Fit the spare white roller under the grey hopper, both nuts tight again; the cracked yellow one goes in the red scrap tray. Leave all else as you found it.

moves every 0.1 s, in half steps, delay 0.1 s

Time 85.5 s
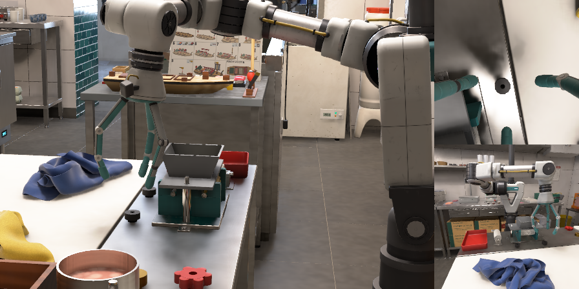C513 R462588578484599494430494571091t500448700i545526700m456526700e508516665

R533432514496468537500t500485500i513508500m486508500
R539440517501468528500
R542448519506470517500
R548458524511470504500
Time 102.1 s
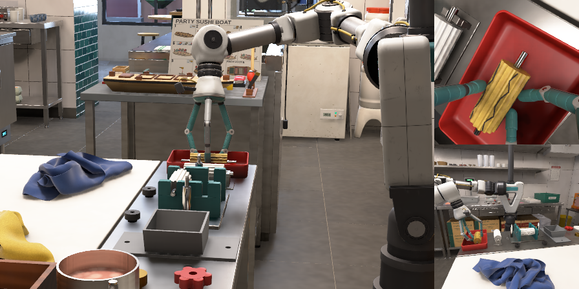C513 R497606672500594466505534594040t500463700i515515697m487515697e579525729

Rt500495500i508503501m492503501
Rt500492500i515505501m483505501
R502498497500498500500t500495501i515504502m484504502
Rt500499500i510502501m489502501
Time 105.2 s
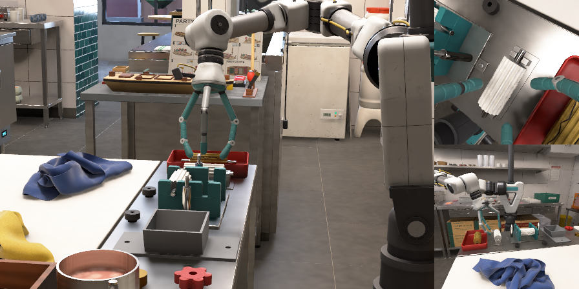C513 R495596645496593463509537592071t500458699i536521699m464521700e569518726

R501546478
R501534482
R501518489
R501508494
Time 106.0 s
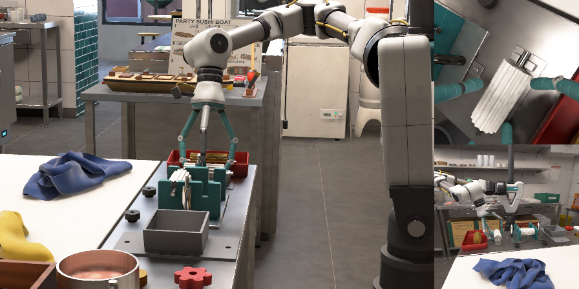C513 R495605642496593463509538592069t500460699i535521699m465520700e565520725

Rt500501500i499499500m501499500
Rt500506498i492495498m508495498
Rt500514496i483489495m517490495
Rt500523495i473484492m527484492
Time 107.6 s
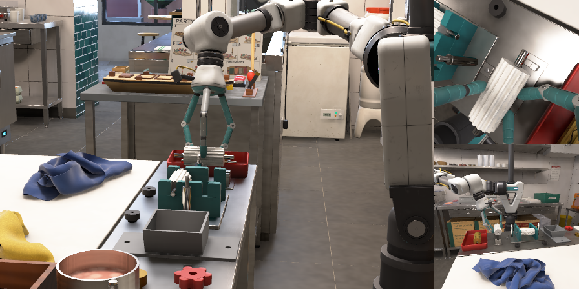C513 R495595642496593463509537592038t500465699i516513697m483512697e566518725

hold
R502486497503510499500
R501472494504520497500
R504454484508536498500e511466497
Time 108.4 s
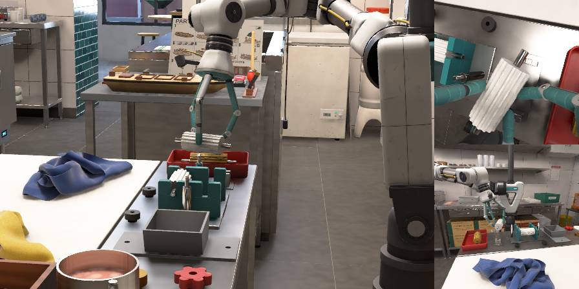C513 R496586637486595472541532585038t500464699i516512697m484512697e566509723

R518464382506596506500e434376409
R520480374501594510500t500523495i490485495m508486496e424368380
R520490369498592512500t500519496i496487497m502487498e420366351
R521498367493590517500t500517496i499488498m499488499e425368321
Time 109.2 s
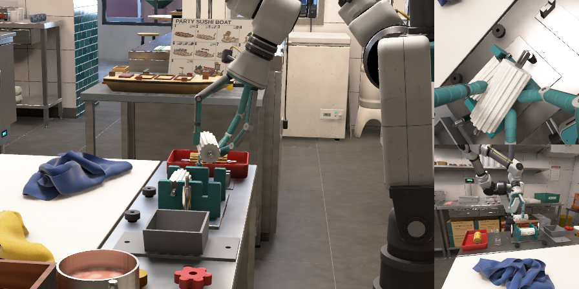C513 R500581599457590501590542509037t500466699i513515697m486514697e544466674

R506536469e479488415
R503526490t500516497i501489499m499489499e488500464
R503514499i500488499e493502487
Re498502499
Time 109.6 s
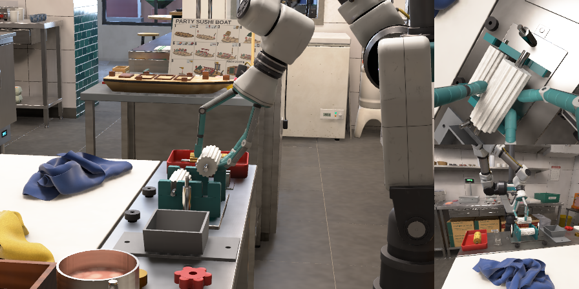C513 R500587594454588505588547492037t500466700i514515697m486514697e540462655

Ri501489499
Ri503489499m497490499
R502498497
Rt500515497i504490500m496490500
Ri504490499
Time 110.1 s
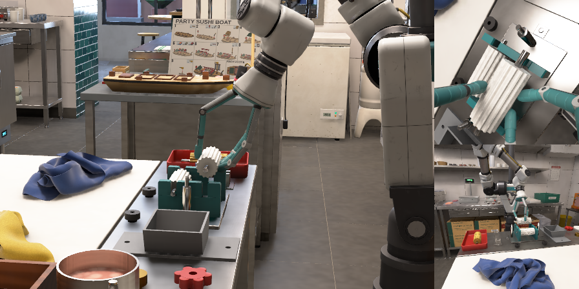C513 R501587594454588505588547492037t500465700i514514697m486514697e540462654

Rm495490500
R502500497
hold
R502498497501502503500t500517496i503488499m497489499
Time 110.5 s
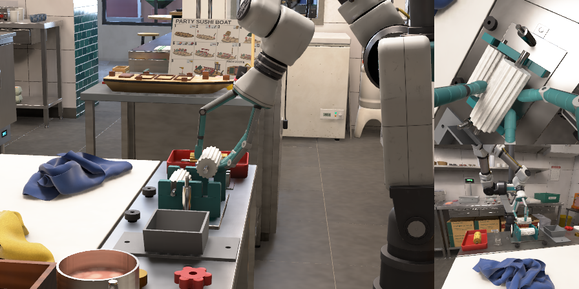C513 R501587594454589505588547492037t500465700i514514697m486514697e540462654

Ri502488499m498488499
Rt500518496
R501498498500500500500i501487499
R500502500i502487499m498488499
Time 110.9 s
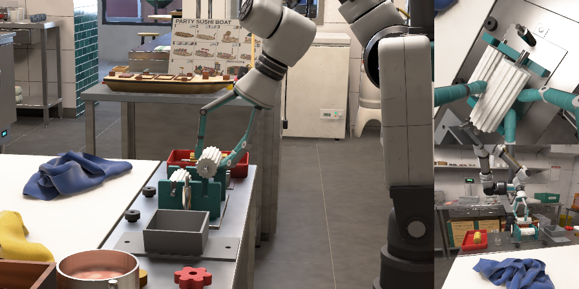C513 R501587594453588506588547491037t500465700i514514697m486514697e540461653

R500510500498498499500m497488499
R501518498t500517496i504488499m496488499
R503526499i504489499m496489499
R503530499498500499500
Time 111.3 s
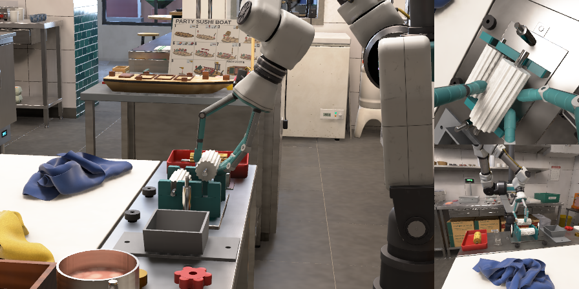C513 R500590594453588505588547492037t500465700i514513697m486513697e539462654

R501532498t500519496i502488499m498488499
R503532499t500521495i500486498m500486498
R502530497i499486498
R502526497i501486498m499487498
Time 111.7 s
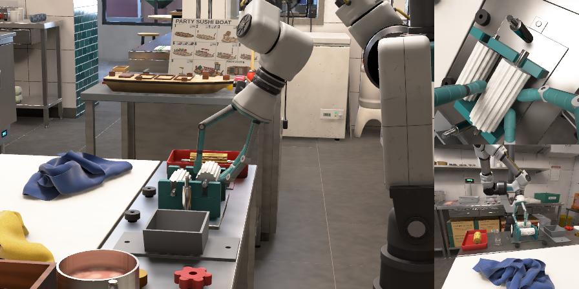C513 R500595594454589504588546491036t500465700i514513697m486513697e535465651

R502522497t500520495m498487498
R502518497
hold
Rt500523495i499485497m500485498
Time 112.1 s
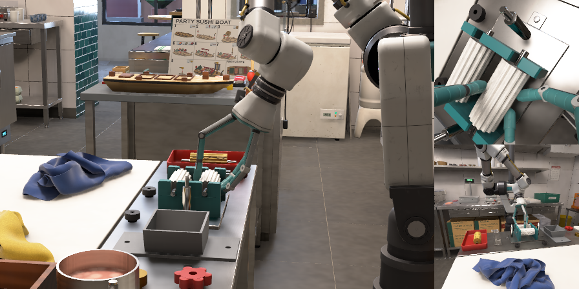C513 R500599594454589504588546491036t500465699i514513697m486513697e532467649

R503498499t500524494i498484496m502484497
hold
Ri499484497m501484497
Rt500525494i499483497
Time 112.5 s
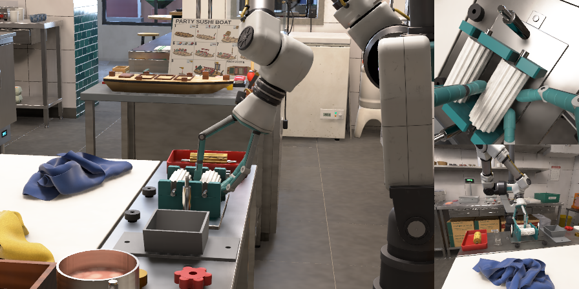C513 R500600594454589504588546491036t500465699i513513696m486513697e532467648

Ri498483497m502483497
R501498498t500515497i497493499m503493499
Rt500503500i500498500m500498500
Rt500499500i501500500m499500500
Rt500498500i502500500m498500500
Rt500498500i503500500m497500500
Rt500498500i503501500m497501500
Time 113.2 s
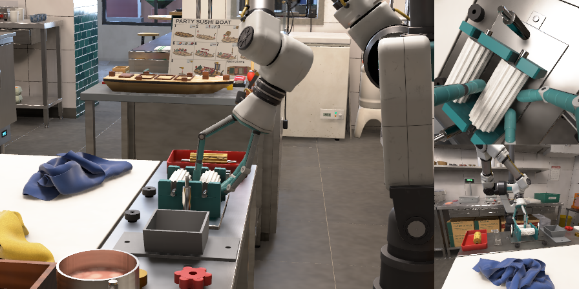C513 R500600594454589504588546491039t500462700i514514696m486514697e532467648

Rt500493500i513505501m487505501
Rt500493500i517506502m483506502
Rt500496500i515505502m485505502
Rt500501500m492502501
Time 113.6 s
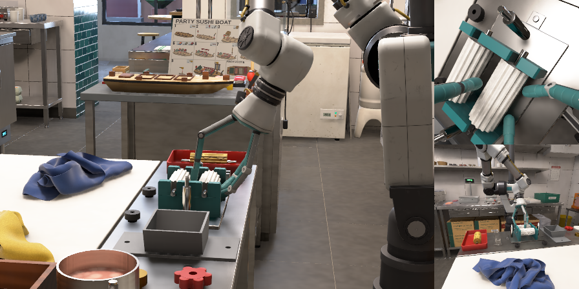C513 R500600594454589504588546491060t500456700i526518698m474518698e532467648

R505494496t500503500i503500501
R512480495t500504500i502500501
R521462496t500503500e531476515
R531440494502498501500m499500500
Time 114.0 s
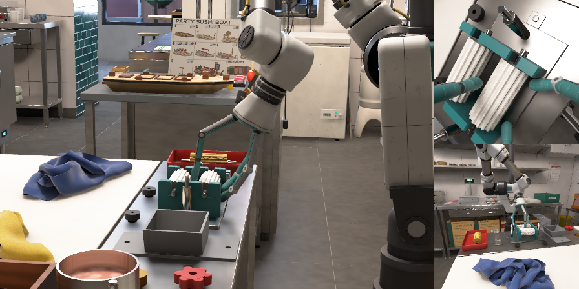C513 R501599594454589504588546491069t500458700i534520699m466520699e532467649

R530430487503490499500t500496500i504502500m495503501
R516432472510468494500t500490500i509505500m490505501
R493444455517446489500t500485500i513507500m486508500
R475462434523428488500t500484500i515508500m485508500
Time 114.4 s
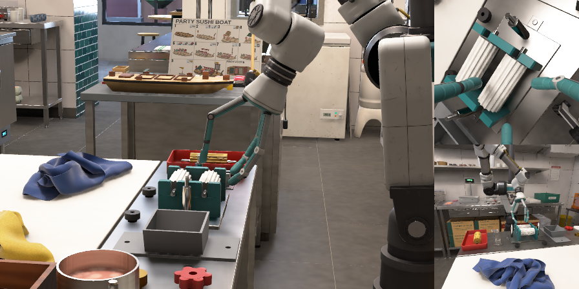C513 R505589592454589503589546497078t500454700i539523700m461523700e539462653

R463476418523422488500t500483500i515509500m485509500
R459486409522418489500t500484500i515509500m486508500e446548495
R458490403521416491500e441552488
R458492403517416494500e441556483
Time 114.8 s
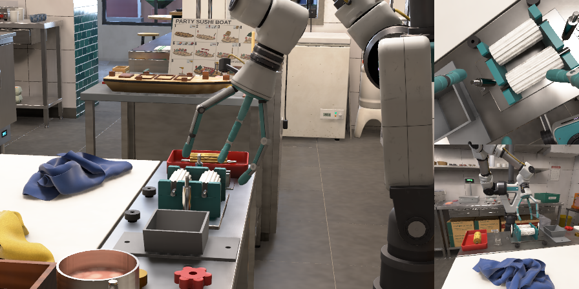C513 R501584580461592497584537540123t500432700i558534700m442534700e533468656

R457494401516416495500e438560479
R457496401514416496500e440564476
R457496401513416498500
R458496406512418500500
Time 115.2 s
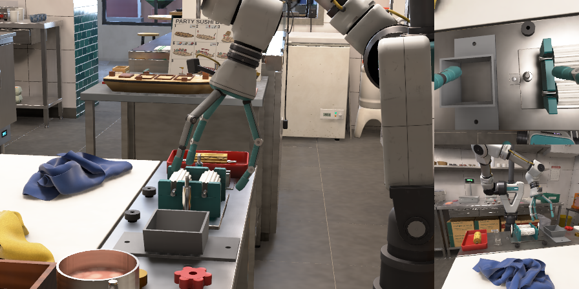C513 R494583563468594489556528578132t500427700i563537700m438536700e523477651

R462496415508426502500
R472496432505442503500
R481498453503460504500
hold
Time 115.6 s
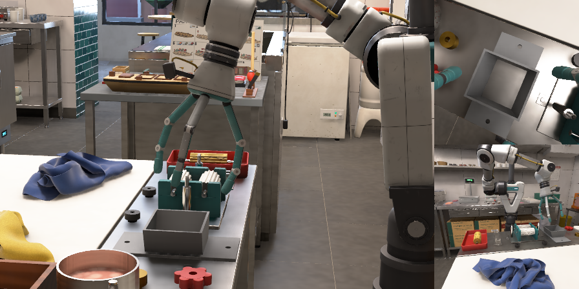C513 R488583548475595482517522596132t500427700i563537700m438536700e515487645

hold
R502498497
hold
R502498497500500500500
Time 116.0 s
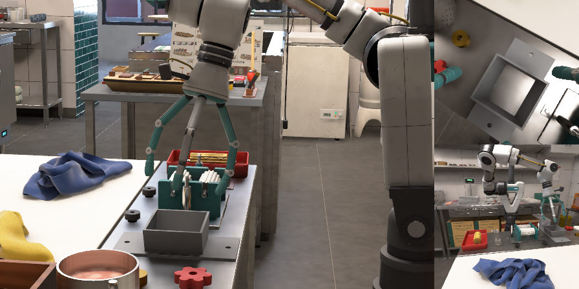C513 R487583545476595480508522597132t500427700i563537700m438536700e514489644

hold
hold
R500504496504500497500
R497512494507500492500
R491526491513500484500
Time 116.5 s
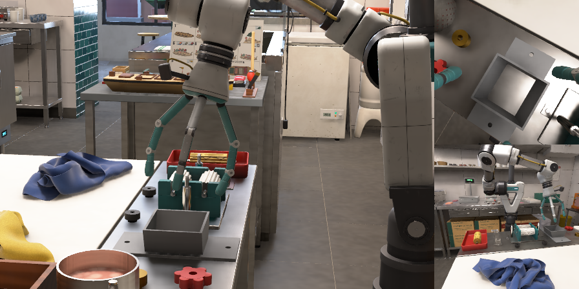C513 R487583545476595481508521597132t500427700i563537700m438536700e514490644

R486538488518500476500
R485550485524500470500
R485558482526500469500
R488564484521500475500
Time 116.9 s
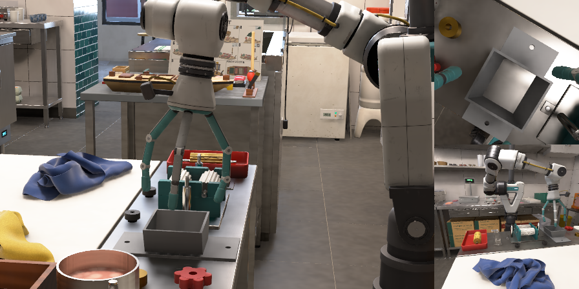C513 R485590544490599492510509599133t500427700i563537700m437536700e510496637

R492566489514500483500
R498558495
R501548498
R503528499
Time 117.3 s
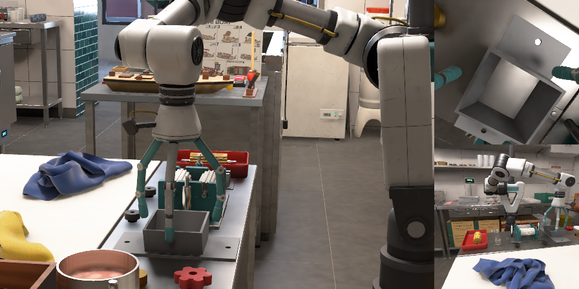C513 R484601543500600500511500599133t500427700i563537700m437536700e506506627

R503514499
hold
Rt500501500i500499500m501500500
Rt500506500i495497500m505497500
Rt500511500i491494500m509495500
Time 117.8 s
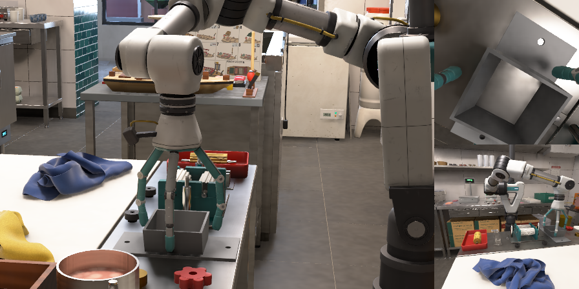C513 R484604543500600500511500599132t500428700i563537700m438536700e506508627

Rt500511500i490495500m509494500
Rt500511500i490495500m510494500
Rt500511500i499500500m510494500
Rt500501500i495498500m505498500
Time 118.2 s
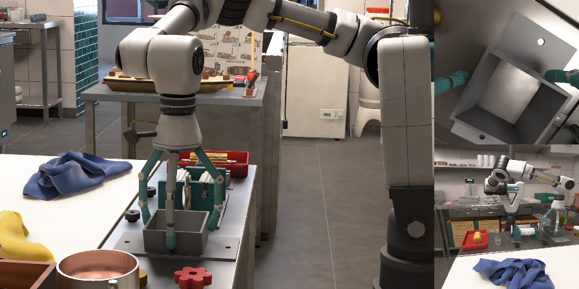C513 R484604543500600500511500599110t500441700i554531700m446530700e506508627

Rt500504500i487493500m512494500
Rt500510499i476488499m521489499
Rt500514498i474487498m524488498
Rt500512499m524489498
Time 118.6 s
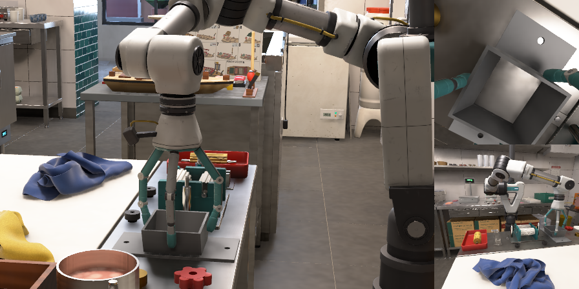C513 R484604543500600500511500599103t500446700i554529700m448527700e506508627

R501490498m525489498
R501480498t500509500i474488498
R501470498m525490498
R502464501e507478499
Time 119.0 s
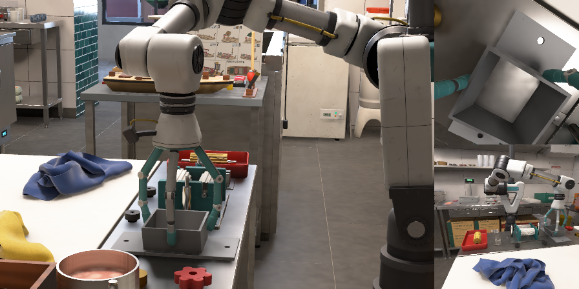C513 R484603543500600500511500599101t500448699i553529700m448527700e506507627

R502460501e508476502
R503458499e507480504
R503468499e503490502
Ri474489498m525491498
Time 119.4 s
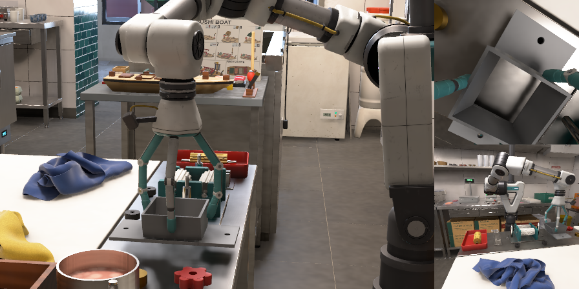C513 R484597543500600500511500599101t500448699i553529700m448527700e507503627

hold
hold
hold
Ri473490498m526491498
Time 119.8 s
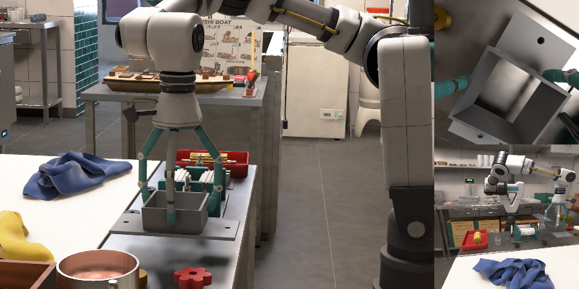C513 R484595543500600500511500599101t500448699i553529700m448527700e508503627

hold
hold
R502498501
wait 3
R503496499i473491498m527492498
hold
hold
R503486499500492500500i472491498m527492498
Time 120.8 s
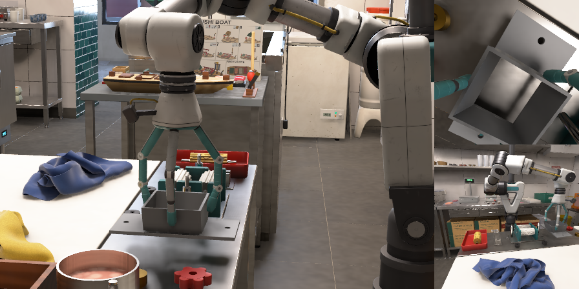C513 R484595543500600500511500599101t500449699i553529700m448528700e508503628

R502472501502484501500
R503446506502466501500i473491498
R505424516502446501500m527493498
R508410539499424502500
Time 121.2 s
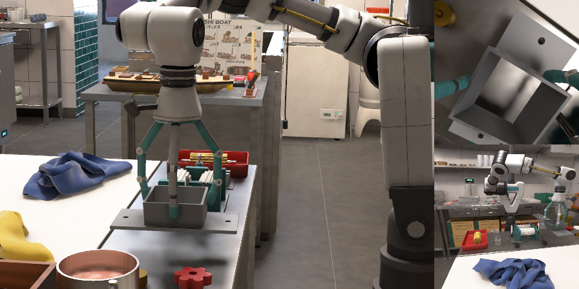C513 R484591544500600500503500600101t500449699i553530700m448528700e508501628

R510408565500408500500i473492498
R515420593502400501500
R516438612502400501500e516486612
R519462623502406501500
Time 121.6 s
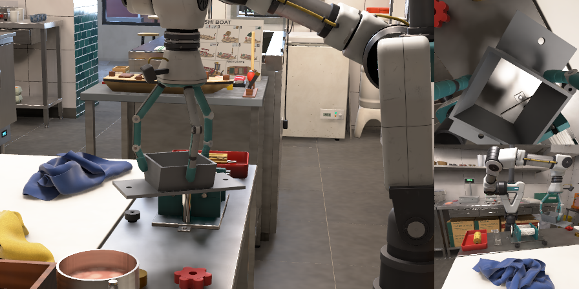C513 R486577553499600500456500590101t500449699i553530700m448529700e510497639

R521480628502412501500
R520492630503416499500t500507500m527493498
R520498630504418500500
R519504623504422500500
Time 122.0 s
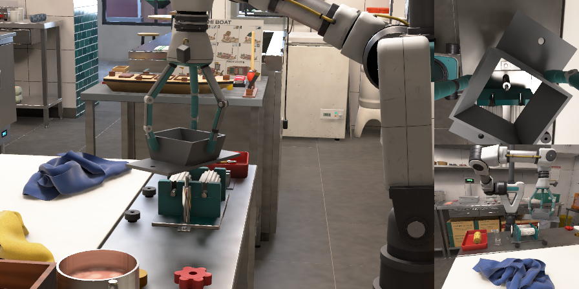C513 R488572574498600499416498555101t500449699i553530700m448529700e513498660

R518508608504428500500e534530604
R513518576503446499500i472492498e525526571
R507526541503466499500
R504524514
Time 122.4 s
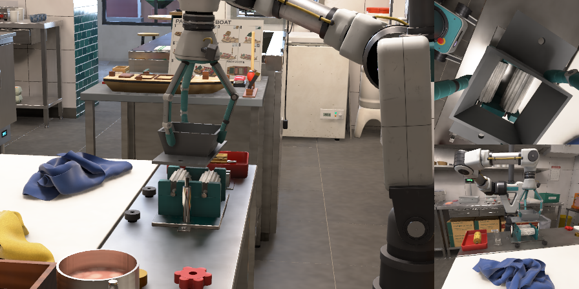C513 R490574594497600500401497516101t500449699i553530700m448529700e518503678

Rm526493498
Ri472492498
R502498497t500506500
Rm527493498
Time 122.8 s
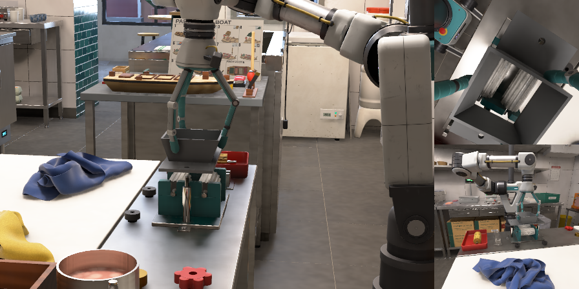C513 R491577596498600500400498509101t500450699i553531700m448529700e518505680

hold
Rm527494498
hold
R500496496
Ri472493498
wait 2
R504504497
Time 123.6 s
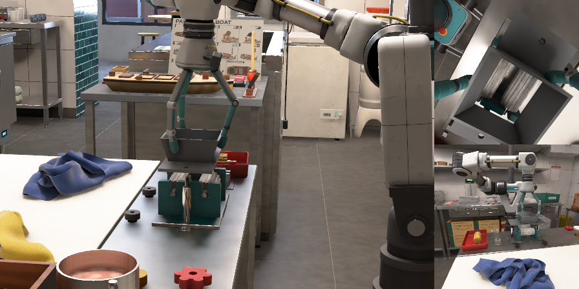C513 R491577595498600500400498509101t500450699i553531700m448529700e518505680

R504510497t500505500m527494498
R504514497
R502512497
R502510497m527495498
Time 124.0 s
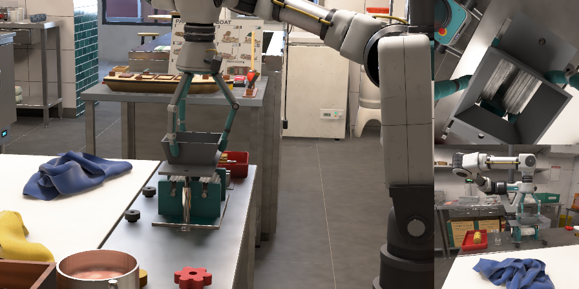C513 R491579595498600500400498509102t500449699i553531700m448529700e518505680

R504510497
hold
hold
hold
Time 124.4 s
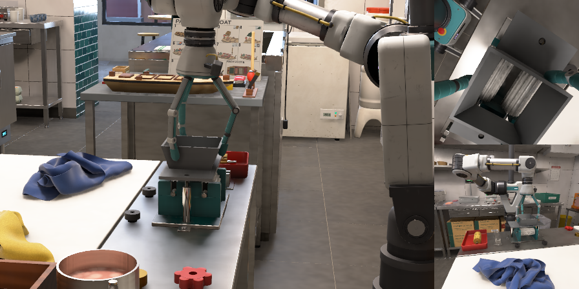C513 R491581595498600500400498509102t500450700i553531700m448529700e517506680

hold
R502506497
R502514497
R502520497
R501520498t500503500i479494499m520495499
R501514498t500501500i493498500m507499500
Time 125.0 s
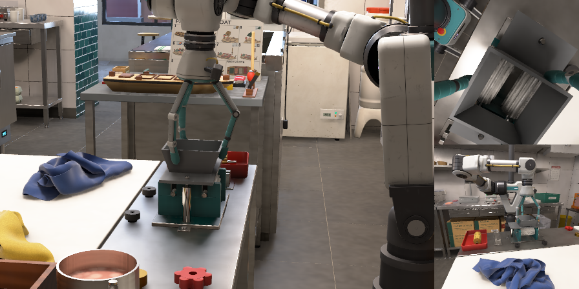C513 R491583595498600500400498509102t500450700i553531700m448529700e517508680

Rt500499500i501500500m499500500
Rt500499500i501501500m499501500
Rt500498500i501501500m499501500
Rt500497500i501501500m499501500
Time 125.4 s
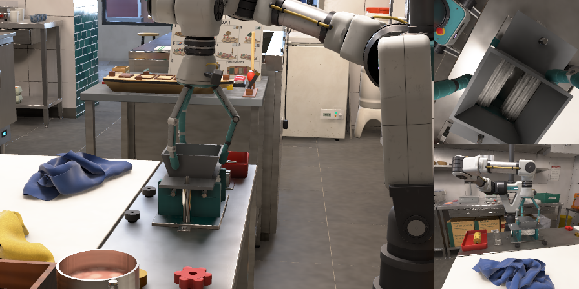C513 R491585595498600500400497509106t500448700i555532699m446530700e517509680

Rt500493500i504503500m496503500
Rt500485500i509506500m491506500
Rt500482500i511507500m489507500
Ri507504500m493505500
Rt500495500i501500500m499501500
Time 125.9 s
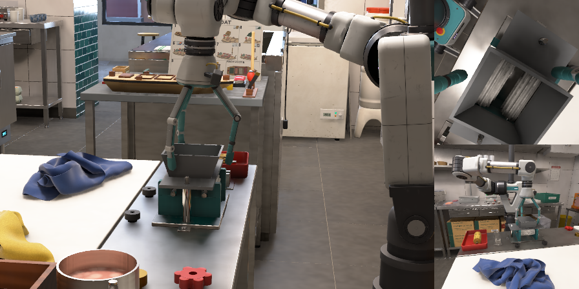C513 R491585595498600500400498509130t500432700i564537700m437536700e517509680

Ri498498500m502499500
Ri497498500
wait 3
R502482497
R502464497t500502500i498499500m502499500
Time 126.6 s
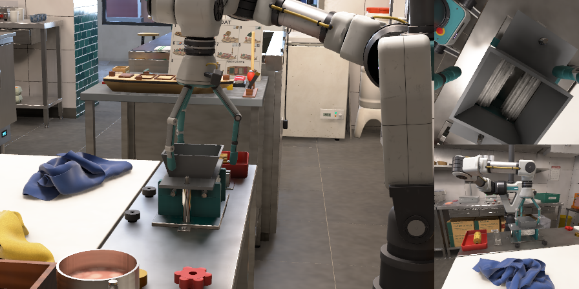C513 R491585595498600500400498509134t500427700i564537700m437537700e517509680

R502444497499504502500t500508500i493496500m507496500
R500438496497508505500t500511500i490494500m510494500
R497448494495518509500t500511500i490494500m510494500
R491466491493526512500t500512500i489494500m510494500e517476511
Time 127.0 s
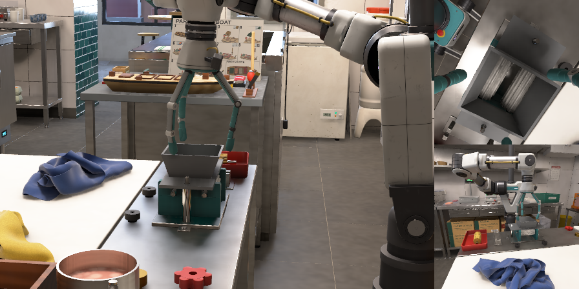C513 R491577595496600499401496512115t500437700i555532699m445532700e518505680

R487480486491530516500t500512500i489494500m510494500
R485488485488532518500t500512500i489494500m510494500
R485492485485532524500t500512500i490494500m510494500
R487494486481530531500t500512500i490494500m510494500
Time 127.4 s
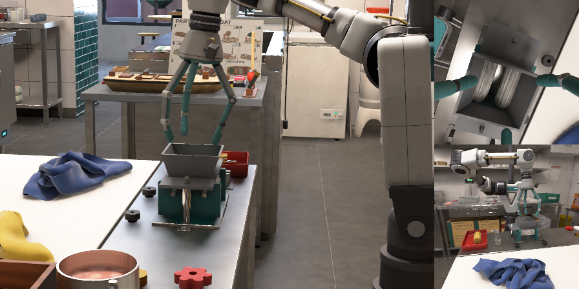C513 R488573593487599495405489529084t500452700i542524699m457524700e520501681

R487496486479528534500t500512500i490494500m511494500
R488494484477528533500t500512500i490494500m511494500
R486494483478528527500t500505500i490494500m511494500
R484496484480528519500t500506500i496498500m505497500
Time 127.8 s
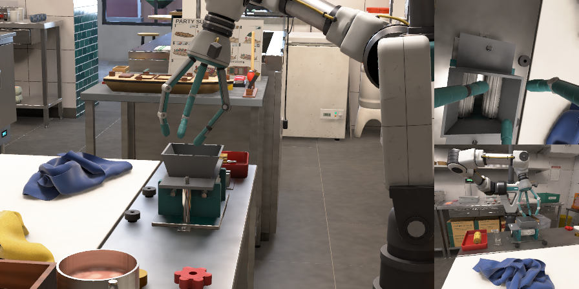C513 R484572590467594487415477547053t500468700i529517700m471517700e524500686

R480496482482528508500i496498500m504498500
R477496480485528498500t500507498i494497498m506497498
R475494479489530491500t500501500i498499500m501499500e488496480
R475494479492530486500
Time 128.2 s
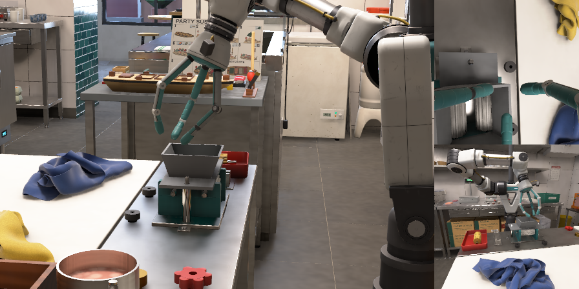C513 R480572588461591484425479563038t500474699i522513699m478513699e524500686

R475494479494530483500
R475494479494528483500
R477496480493526487500
R482496483495522493500
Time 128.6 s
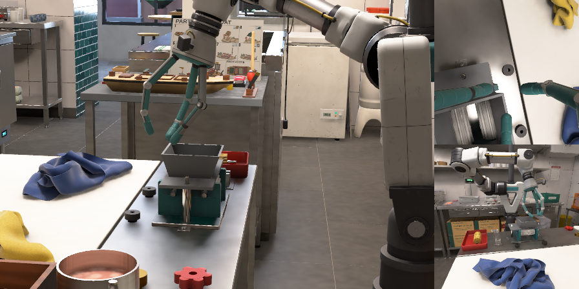C513 R476571585467594486435488575042t500473700i524514699m476513700e521499681

R490496490495514497500
R497498494498508499500
R499498497
hold
